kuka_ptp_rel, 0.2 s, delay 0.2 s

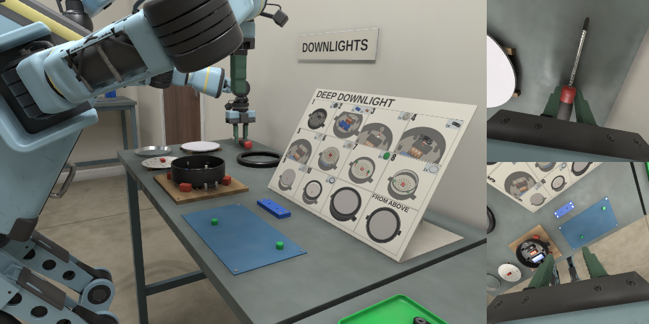R joints 143 55 -81 112 -66 109 -104, 425 -267 284, 0 0 -100, -23 -97 0, 54. L joints 122 27 -112 43 -70 77 -77, 681 322 26, 0 -5 -100, 100 0 0, 26. Torso joints 363. Base. Camera 142 -955 335, 38 88 -28, 92 -39 1

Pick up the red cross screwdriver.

R: PTP_REL {A1 0.00, A2 -0.05, A3 -0.01, A4 -0.04, A5 -0.01, A6 0.00, A7 0.00}
L: PTP_REL {A1 4.03, A2 1.51, A3 1.80, A4 3.03, A5 1.24, A6 3.89, A7 1.75}
L: GRIP(0.4)
